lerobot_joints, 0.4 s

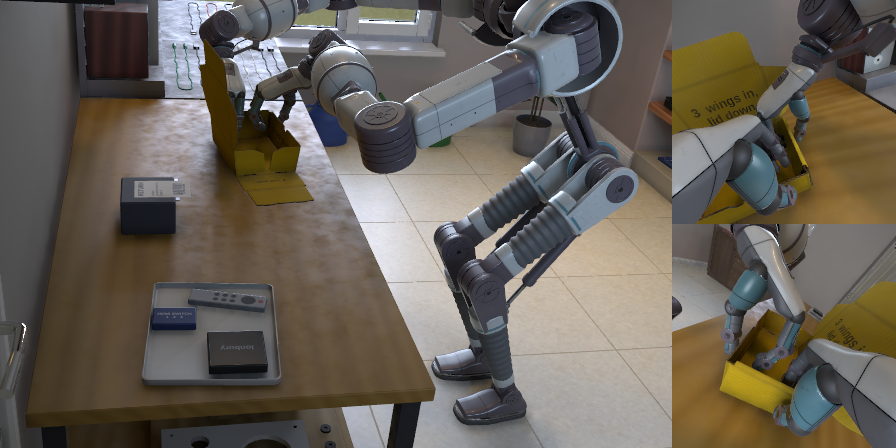R joints 110 49 -88 85 120 -62 -68, 765 -190 802, 0 6 -100, -3 100 6, 17, tips 21 39 153, 29 75 154, 6 78 154. L joints 101 18 -84 112 31 -90 103, 670 -170 823, 5 -25 -97, -99 -16 -1, 30, tips 21 -32 153, 30 -82 155, 6 -82 155. Torso joints 355. Base. Camera 1028 1817 1633, -24 -85 -48, -97 22 9
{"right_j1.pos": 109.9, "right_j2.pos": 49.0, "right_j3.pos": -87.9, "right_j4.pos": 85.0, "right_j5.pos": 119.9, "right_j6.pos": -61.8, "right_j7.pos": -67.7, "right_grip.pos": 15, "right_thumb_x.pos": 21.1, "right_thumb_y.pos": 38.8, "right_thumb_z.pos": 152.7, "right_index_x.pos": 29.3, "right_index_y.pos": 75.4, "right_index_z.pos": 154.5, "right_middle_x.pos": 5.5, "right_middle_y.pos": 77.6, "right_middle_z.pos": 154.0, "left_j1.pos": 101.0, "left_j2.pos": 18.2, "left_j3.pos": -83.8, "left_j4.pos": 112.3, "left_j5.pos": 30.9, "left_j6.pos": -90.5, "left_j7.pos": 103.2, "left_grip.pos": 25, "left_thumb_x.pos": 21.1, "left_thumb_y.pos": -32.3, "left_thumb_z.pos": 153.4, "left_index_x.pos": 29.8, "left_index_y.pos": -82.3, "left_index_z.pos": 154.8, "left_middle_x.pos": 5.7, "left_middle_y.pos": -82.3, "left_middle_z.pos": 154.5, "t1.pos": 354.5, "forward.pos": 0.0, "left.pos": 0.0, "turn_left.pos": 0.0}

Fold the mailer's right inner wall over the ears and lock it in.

{"right_j1.pos": 109.7, "right_j2.pos": 49.0, "right_j3.pos": -88.0, "right_j4.pos": 85.0, "right_j5.pos": 119.9, "right_j6.pos": -61.7, "right_j7.pos": -67.7, "right_grip.pos": 3, "right_thumb_x.pos": 23.1, "right_thumb_y.pos": 42.8, "right_thumb_z.pos": 152.7, "right_index_x.pos": 29.3, "right_index_y.pos": 74.2, "right_index_z.pos": 154.3, "right_middle_x.pos": 5.6, "right_middle_y.pos": 75.4, "right_middle_z.pos": 153.3, "left_j1.pos": 100.8, "left_j2.pos": 18.2, "left_j3.pos": -84.5, "left_j4.pos": 113.4, "left_j5.pos": 29.0, "left_j6.pos": -91.0, "left_j7.pos": 103.7, "left_grip.pos": 0, "left_thumb_x.pos": 25.5, "left_thumb_y.pos": -69.5, "left_thumb_z.pos": 139.8, "left_index_x.pos": 29.3, "left_index_y.pos": -58.9, "left_index_z.pos": 146.8, "left_middle_x.pos": 6.2, "left_middle_y.pos": -70.9, "left_middle_z.pos": 149.9, "t1.pos": 354.5, "forward.pos": -0.1, "left.pos": 0.1, "turn_left.pos": 0.0}
